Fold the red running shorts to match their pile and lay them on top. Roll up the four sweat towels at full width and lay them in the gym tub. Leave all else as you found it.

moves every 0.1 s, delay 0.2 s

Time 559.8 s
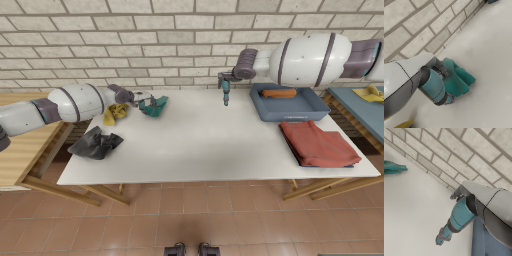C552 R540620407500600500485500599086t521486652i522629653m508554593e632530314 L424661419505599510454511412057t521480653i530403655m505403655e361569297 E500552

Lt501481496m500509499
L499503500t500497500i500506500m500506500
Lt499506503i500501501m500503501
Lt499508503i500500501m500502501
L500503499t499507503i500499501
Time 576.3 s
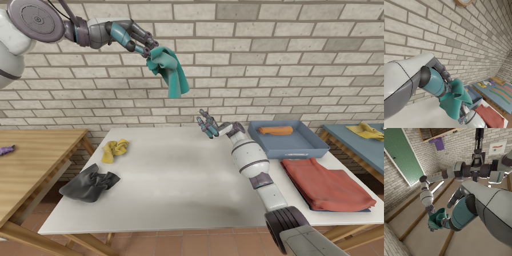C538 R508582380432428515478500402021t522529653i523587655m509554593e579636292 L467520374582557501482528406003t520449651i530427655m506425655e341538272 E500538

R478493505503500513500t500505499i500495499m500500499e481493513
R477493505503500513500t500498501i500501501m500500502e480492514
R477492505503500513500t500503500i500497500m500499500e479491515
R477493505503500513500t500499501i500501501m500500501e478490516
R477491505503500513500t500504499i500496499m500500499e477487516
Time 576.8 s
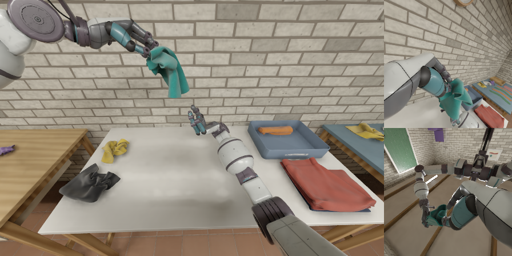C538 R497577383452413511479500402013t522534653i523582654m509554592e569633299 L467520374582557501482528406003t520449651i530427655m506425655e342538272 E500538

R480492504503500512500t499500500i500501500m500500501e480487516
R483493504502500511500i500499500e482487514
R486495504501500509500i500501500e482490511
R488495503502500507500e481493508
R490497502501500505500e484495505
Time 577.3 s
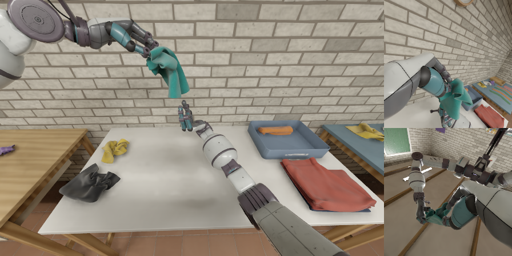C538 R486573385475403506479500402012t521535653i523581655m509554593e555625308 L467520374582557501482528406003t520449651i530427655m506425655e342538272 E500538

R493498501501500503500e489497503
hold
R500500500500500501500
hold
hold
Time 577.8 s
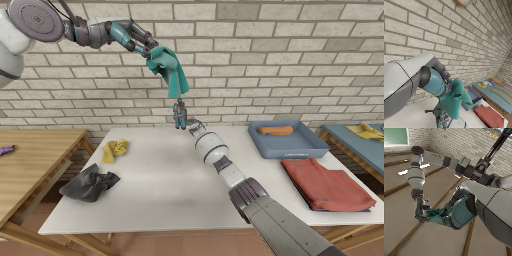C538 R483571386481402504479500402012t521535653i523581654m509554593e550624309 L467520374582557501482528406003t520449651i530427655m506425655e342538272 E500538

hold
hold
hold
hold
hold
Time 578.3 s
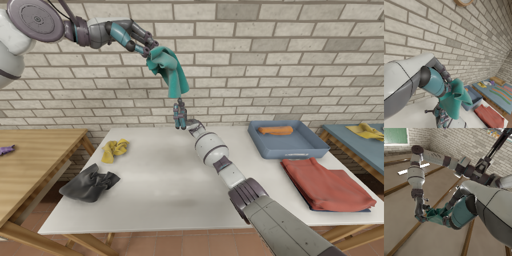C538 R483571386482402504479500402012t521535653i523581654m509554593e550624309 L467519374582557501482528406003t520449651i530427655m506425655e342538272 E500538

hold
hold
hold
hold
R500497500
R500494501
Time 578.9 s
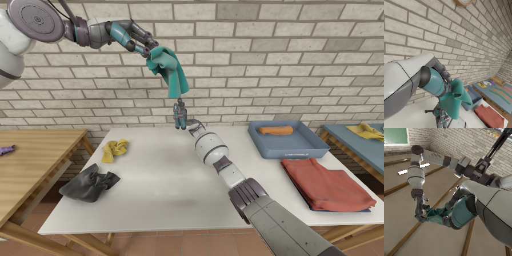C538 R483571386482402504479500402012t521535653i523581654m509554593e550624309 L467520374582557501482528406003t520449651i530427655m506425655e342538272 E500538

R499491501
R499490502
R499489502
R499488502
R499488501
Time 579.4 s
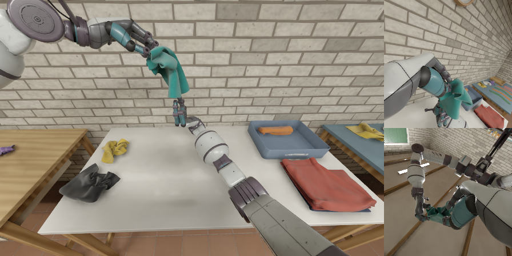C538 R483566386482402504479500402012t521535653i523581654m509554593e550623310 L467519374582557501482528406003t520449651i530427655m506425655e342538272 E500538

R499489501
R498489501
R497488502
R497488502
R497489502
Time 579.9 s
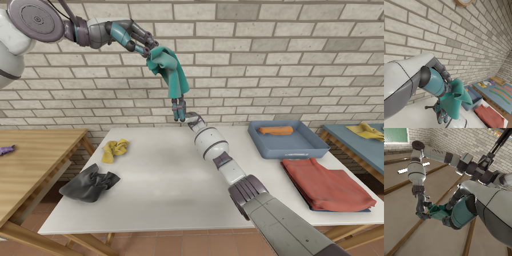C538 R482561387482402504479500402012t521535653i523581654m509554593e550622311 L467520374582557501482528406003t520449651i530427655m506425655e342538272 E500538

R497491501
R498492501
R498494501
R498496500
R499498500
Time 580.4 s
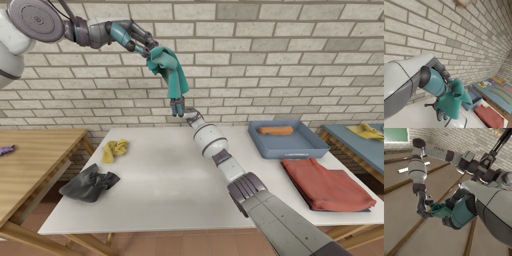C538 R480555388482402504479500402012t521535653i523581654m509554593e549619313 L467520374582557501482528406003t520449651i530427655m506425655e342538272 E500538

hold
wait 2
R500500499t500501500
R500500498t500505500i500497500
R499500497
Rt500505500i500496500
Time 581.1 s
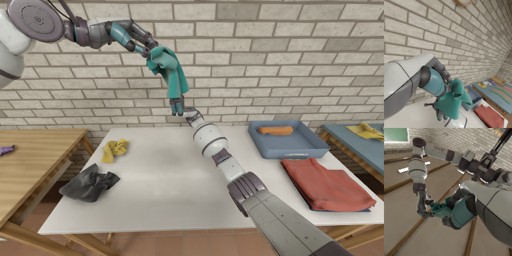C538 R480554388482402504479500402012t521535653i523581654m509554593e549620313 L467520374582557501482528406003t520449651i530427655m506425655e342538272 E500538

R500500498t500504500i501494500
R500500498t500504500i500497500
Rt500504500i500496500
Rt500504500i500497500
Rt500504500i500496500
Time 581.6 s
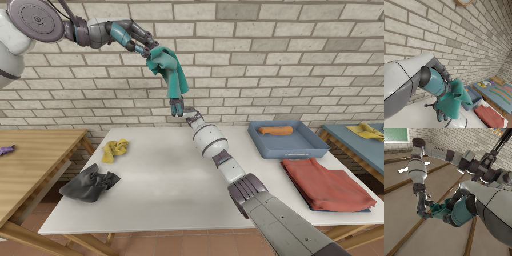C538 R480555386482402504479500402001t521543653i524574655m509554593e549621312 L467520374582557501482528406003t520449651i530427655m506425655e342538272 E500538

Rt500504500i501496500
Rt500504500i501496500
Rt500504500i501496500
Rt499505500i500495500
Rt499506500i500494500
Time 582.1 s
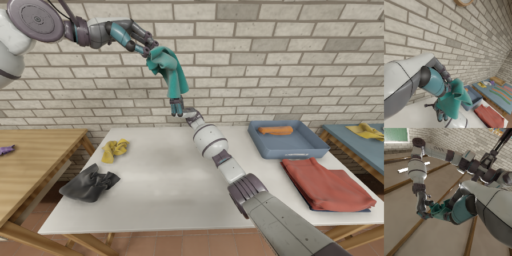C538 R480554386482402504479500402000t522547654i525570655m509554593e549621312 L467519374582557501482528406003t520449651i530427655m506425655e342538272 E500538

Rt500508499i501493499
Rt500508498i501493498m500500499
Rt501512496i502489497m500500496
hold
Rm500500496
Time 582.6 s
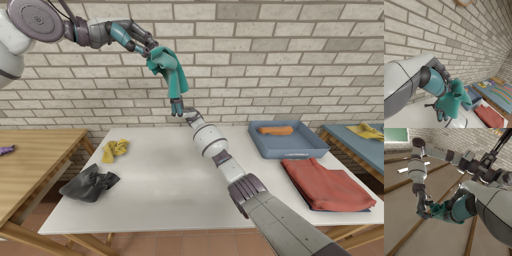C538 R480554386482402504479500402000t521547655i524569656m509554593e549621312 L467519374582557501482528406003t520449651i530427655m506425655e342538272 E500538

Rm500500496
Rm500500496
Rm500500496
Rm500500496
Rm500500496
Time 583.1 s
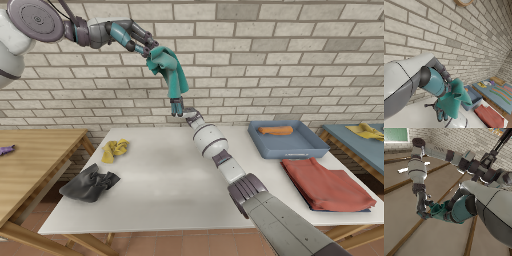C538 R480554386482402504479500402000t521547655i525568656m509554586e549621312 L467519374582557501482528406003t520449651i530427655m506425655e342538272 E500538

R501500500500501499500m500501497
R506499500499504494500 L500501502501500501500
R513498499498507489500 L501501504503501501500
R518497498497509486500 L503501504503501502500
R519497497497509486500 L503501504503501502500
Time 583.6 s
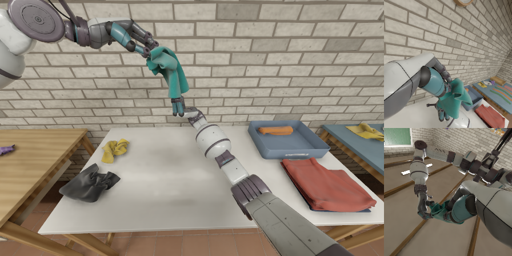C538 R481554386476403505475501403000t521547655i525568656m509555581e553621311 L467520374581558502481529406003t520449651i530427655m506425655e342538272 E500538

R518495496498509486500 L502502504503501502500
R515495496499509486500 L500502504503501501500
R514494496499509486500e548495491 L500502504504501501500
R515493497499509485500e548491491 L501502504504501501500
R516492496499508485500e546488492 L502503503503501501500
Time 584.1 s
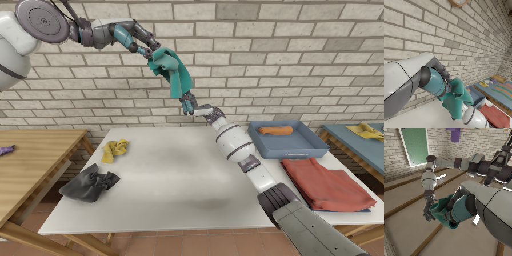C538 R489552385455412514460506408000t522547655i525568656m509555581e576625306 L467521377580560504478534409002t520449651i530427655m506425655e343539274 E500538

R515491495500508485500 L503502503503501501500
R514490495500508485500 L502503504503501500500
R514488495501508484500 L501502504503501500500
R513488495502508484500 L501504503504501500500
R513486494503508483500 L502503503504502500500
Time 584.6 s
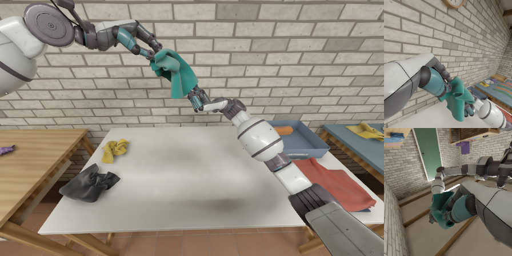C538 R496548384436427524449518416000t522547655i525568656m509555581e600618302 L468522379579561506476539411002t521449651i530427655m506425655e343540276 E500538

R512486494504508483500 L502503503503502500500
R512485494504508483500 L503502503503501500500
R510486494505507483500 L503504503503501500500
R510485494506506483500 L503504503503501501500
R509487495507506483500 L502504503504501501500
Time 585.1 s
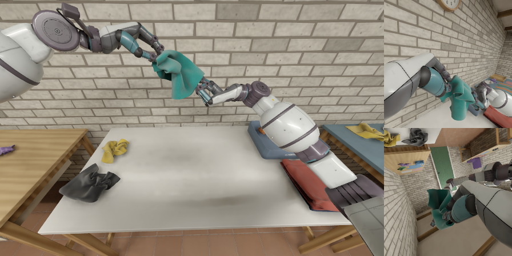C538 R502542381421447530445539426000t522547655i525568656m509555581e621602300 L469524381579561508474545415002t521449651i530427655m506425655e344542277 E500538

R509487496507506484500 L503504503504501500500
R508488496508506484500 L503504503503501500500
R507488495510506483500 L503504502503501500500
R507487495511505482500 L503504502504501500500
R507487495512504482500 L503503502504501500500
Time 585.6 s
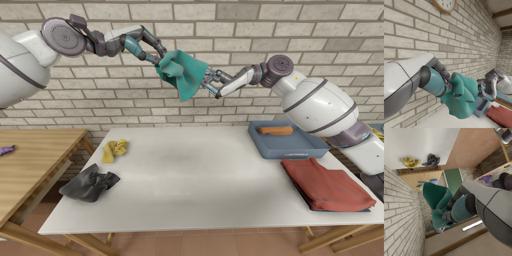C538 R506536379412467534453565440000t523547655i525569656m509555581e635582300 L471526382578562510471550418002t521449651i530427655m506425655e345544279 E500538

R506487496513504483500 L503503502503501500500
R506489497513504483500 L503504502503502500500
R505489497513503483500 L503504501504502500500
R504489498514502484500 L502503501504501500500
R504490499514501485500 L502503501503501500500
